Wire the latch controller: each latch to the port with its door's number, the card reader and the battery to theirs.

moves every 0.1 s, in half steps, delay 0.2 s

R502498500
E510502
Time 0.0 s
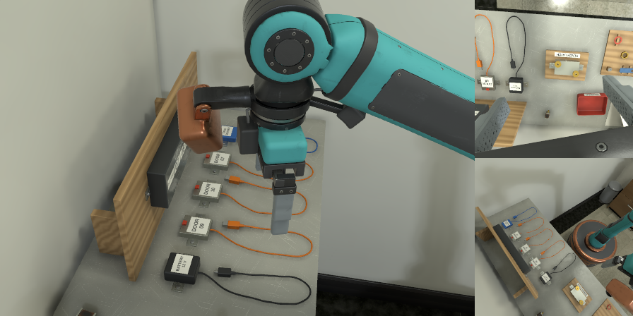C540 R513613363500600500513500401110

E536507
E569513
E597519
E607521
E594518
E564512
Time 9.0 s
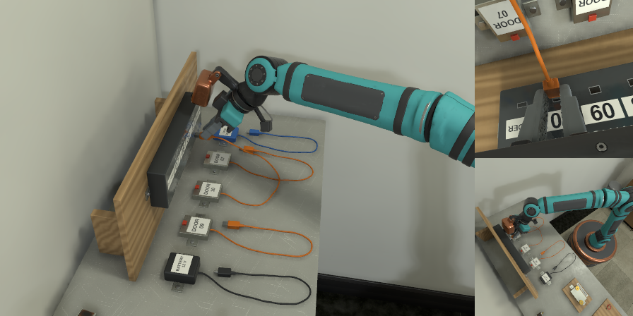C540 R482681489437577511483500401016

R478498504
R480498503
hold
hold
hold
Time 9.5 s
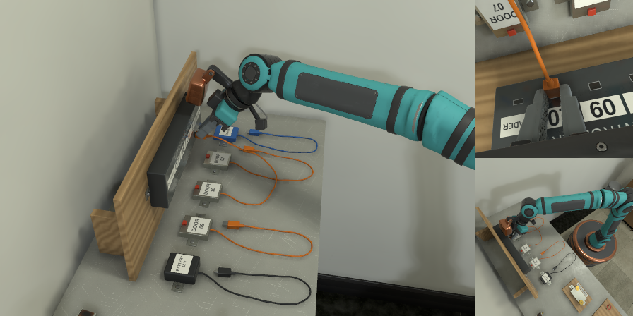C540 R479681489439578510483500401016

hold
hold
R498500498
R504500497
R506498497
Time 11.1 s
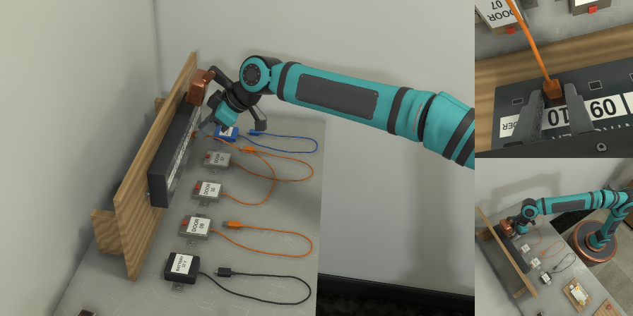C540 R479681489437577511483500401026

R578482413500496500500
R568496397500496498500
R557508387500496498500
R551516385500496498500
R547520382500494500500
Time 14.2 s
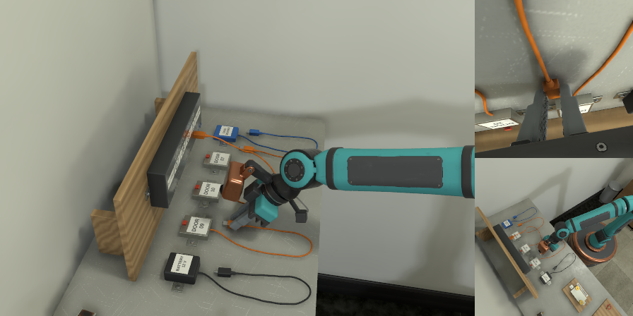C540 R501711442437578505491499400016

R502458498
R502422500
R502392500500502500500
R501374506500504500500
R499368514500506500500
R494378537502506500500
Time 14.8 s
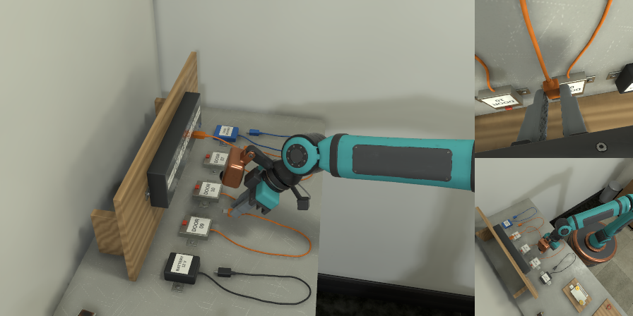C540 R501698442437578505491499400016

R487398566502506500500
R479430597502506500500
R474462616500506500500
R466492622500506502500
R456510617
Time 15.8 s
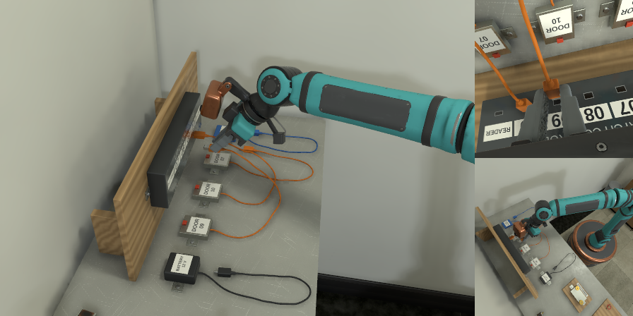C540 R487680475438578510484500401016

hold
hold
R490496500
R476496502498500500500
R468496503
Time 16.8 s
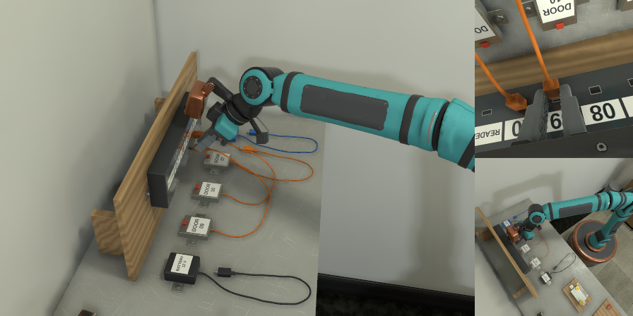C540 R479681477438578510484499401016

R480496503
R480496503
hold
hold
hold
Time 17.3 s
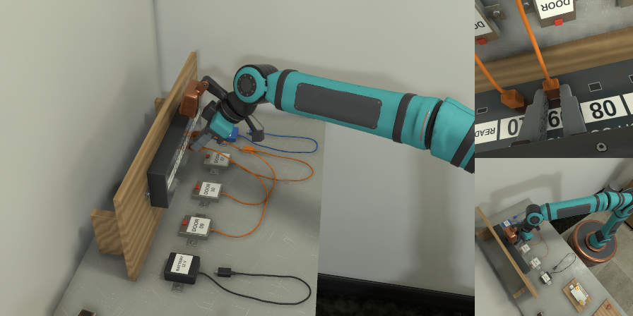C540 R477681477440579509484499401016

hold
R498498500
R504498499
R506496499
hold
hold
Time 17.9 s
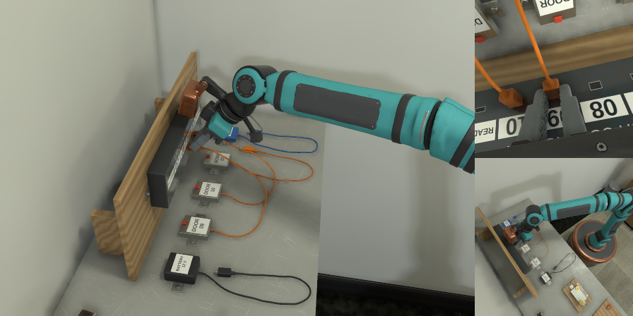C540 R476681477438578510484499401016

R504496497
hold
R504496497500500500510
hold
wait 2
R516490497
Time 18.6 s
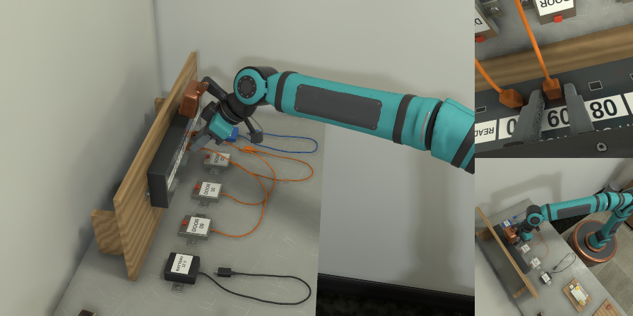C540 R476681477438578510483499401026

R540478495
R570470506
R597468524500502502500
R608480553
R606496577500504500500
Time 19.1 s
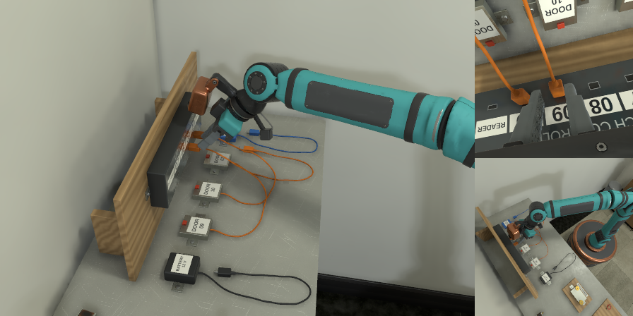C540 R484678477438578510483499401026

R598510595500504500500
R590520604500504500500
R586530604502504500500
R583542602502504500500
R572564588502504500500
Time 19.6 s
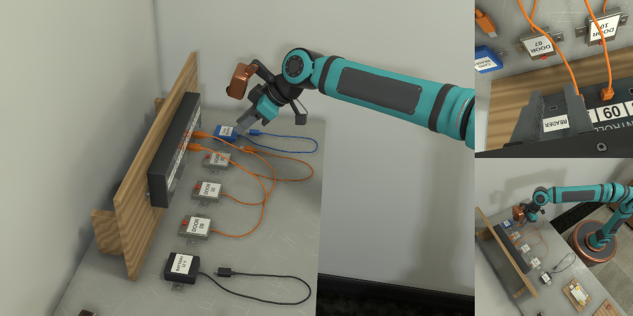C540 R504679495437577511481499402026

R556588568500504500500
R537598543500504500500
R521592522
R510566506
R504534499
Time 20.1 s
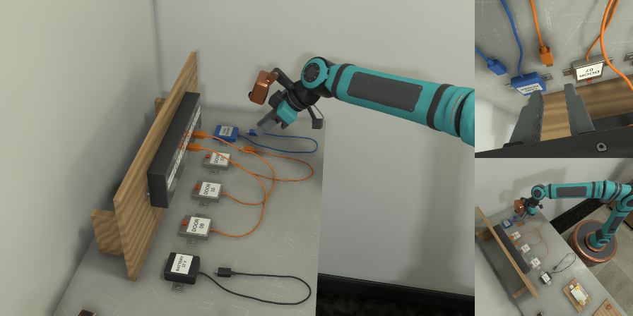C540 R517696511438577513479499402026

hold
hold
hold
R486514501502498500500
R474532504
R464544506502496500500
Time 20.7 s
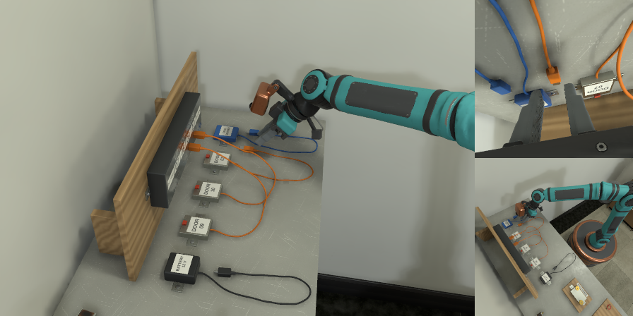C540 R517702512438577513478499402026

R468540505
R478526503
R486514503
R494506501
hold
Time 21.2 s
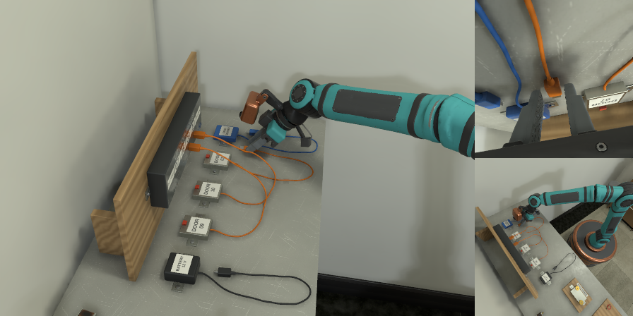C540 R511710513438577513480500402026

hold
hold
R502496498500500500474
hold
hold
hold
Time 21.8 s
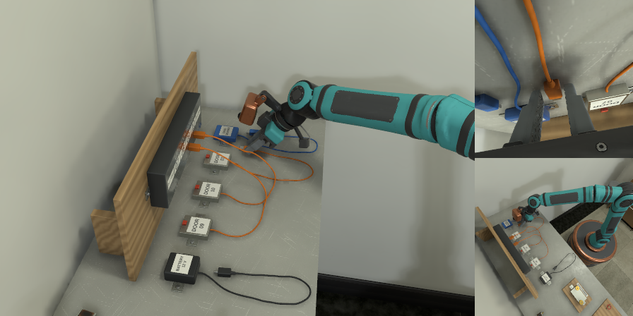C540 R510711513438577513480500402020

R502492500
R502472500
R502442500
R504408497
R503384495
R500372488
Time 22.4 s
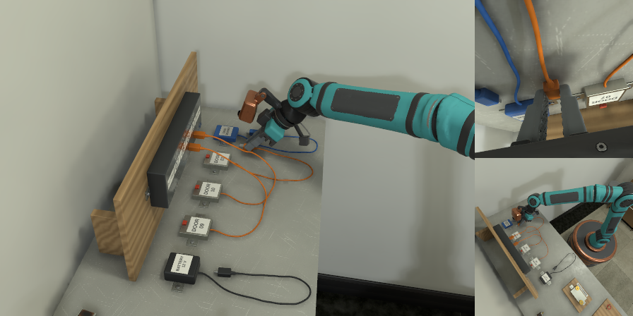C540 R510708513438577513480500402016

R495370476500498502500
R486386450
R476408421
R467440394500498500500
R462468381
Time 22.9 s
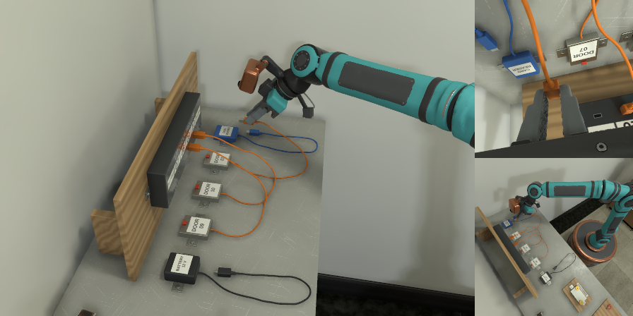C540 R509683510438577513481500402016

R461490375
R461496373498498500500
R461498371
R461498371
R460500371500498502500
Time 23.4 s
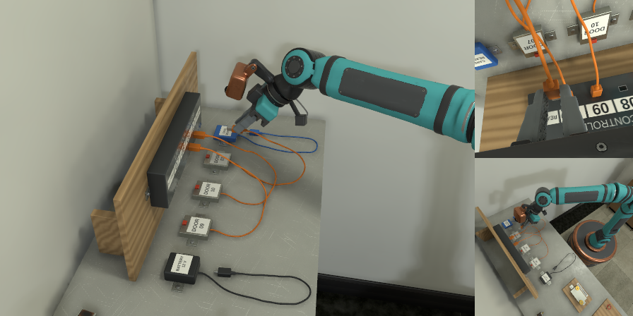C540 R501676486438577512481500402016

R456502374
R448510384
R439516397498498500500
R435524433
R441526464
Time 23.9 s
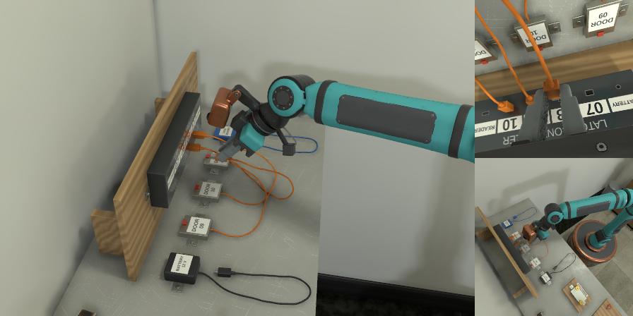C540 R492677460437577512482501402016

R461518489
hold
hold
hold
hold
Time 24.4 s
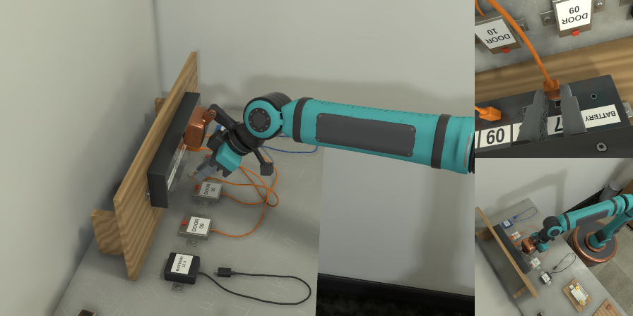C540 R481682451437577511483500401016

hold
R486496502
R474496504502498500500
R467498506
R470498503
R478496502500500500500
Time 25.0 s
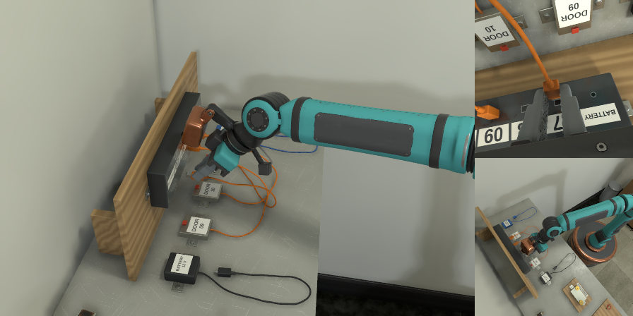C540 R479682451437577511483500401016

R480496501
R482494503
R478496504
R480496503
R480496503
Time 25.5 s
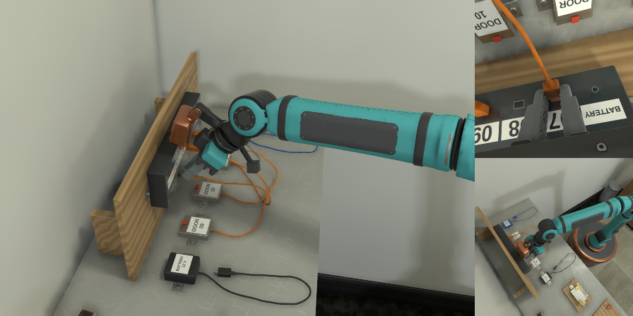C540 R473682452438578510484500401016

R484496503
hold
hold
R496498501
R502498500
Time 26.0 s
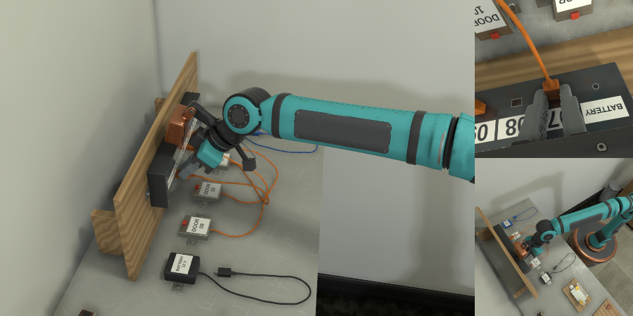C540 R472682453440579510484500401016

R504498499
hold
hold
R502496498500500502510
hold
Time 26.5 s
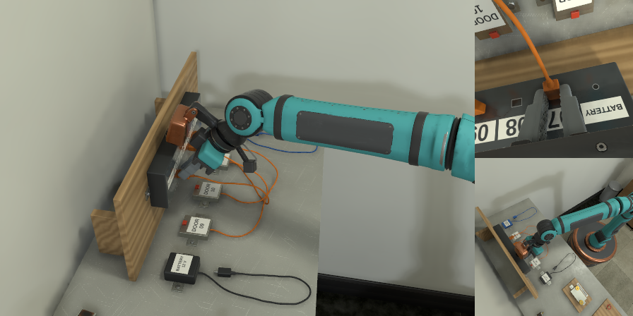C540 R472682452438578510484500401016

hold
R504496499500500500500
R508494499
R526486498
R549472500
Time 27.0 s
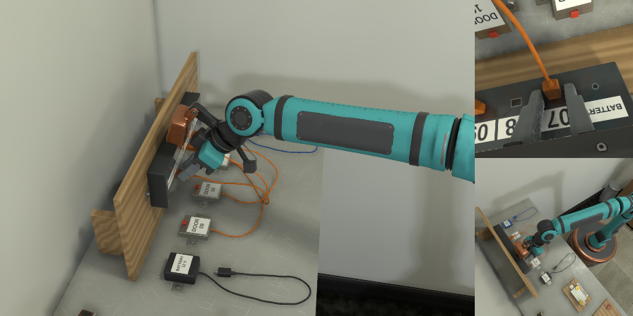C540 R472682452437577510484500401026

R576464518
R592466544
R590480576
R579492598
R567504613500498500500
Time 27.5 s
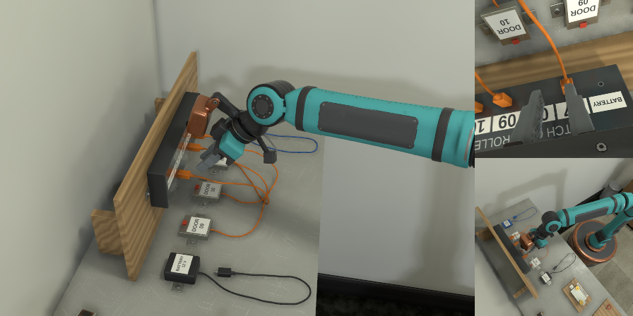C540 R485677457437577510484500401026

R560508618
R558508618
R557508619
R557508619502498500500
R557510619
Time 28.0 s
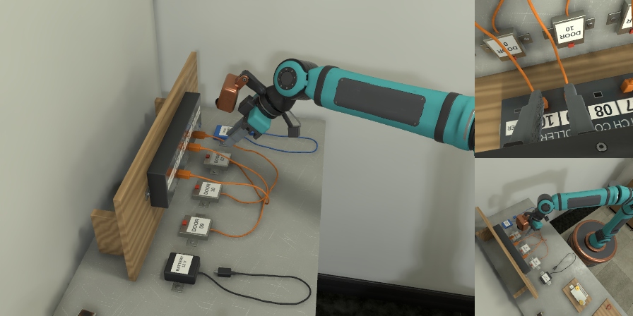C540 R498678481437577509485500401026

R556510619
R558510619500498500500
R557510619
R557512619
R556524614
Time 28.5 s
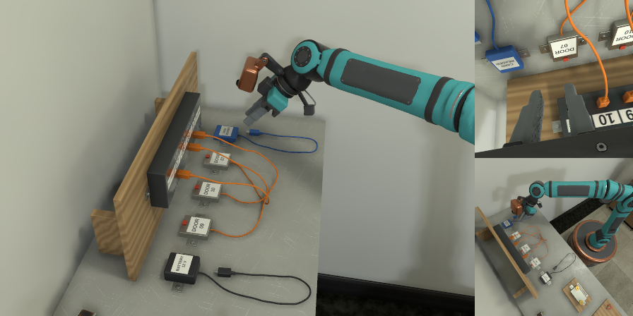C540 R510680507437577508487500401026

R552542606502498500500
R542568585
R530590563
R518592534
R510578515
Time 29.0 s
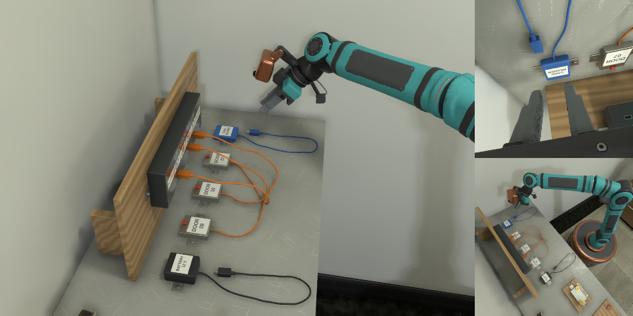C540 R520689529437577508488500401026

R504546501
hold
hold
hold
R490514499
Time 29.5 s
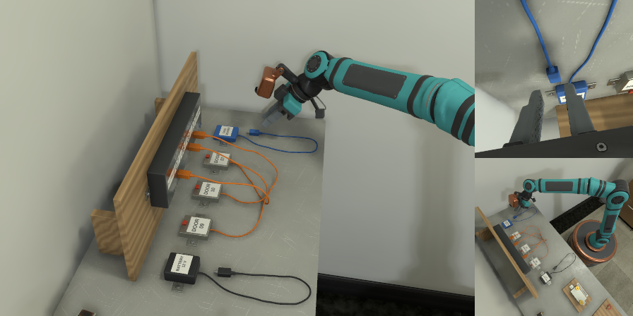C540 R522702533437577508488500401026

R476530501500498500500
R468542502
R468538502
R478526499
R486516500
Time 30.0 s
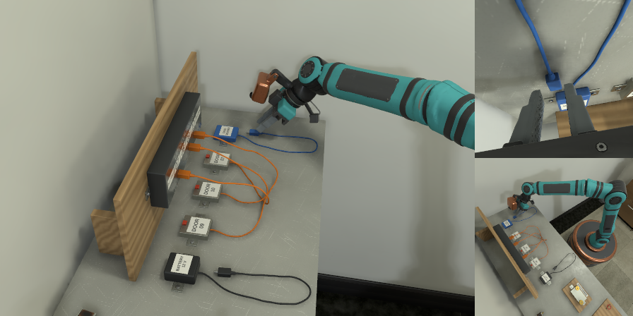C540 R518708533437577507489500401026

hold
R500500500
hold
hold
R502496498500500500474
hold
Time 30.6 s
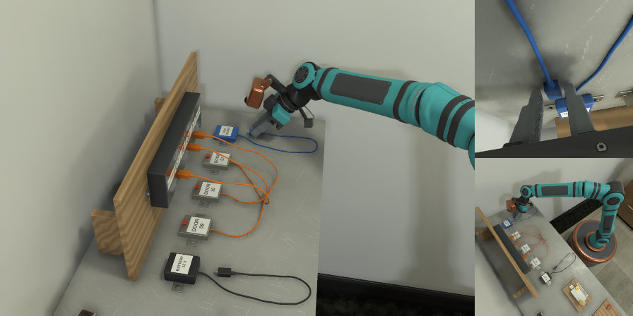C540 R515711533437577507489500401026

hold
hold
R502482500
R502454500
R502416500
R502384498
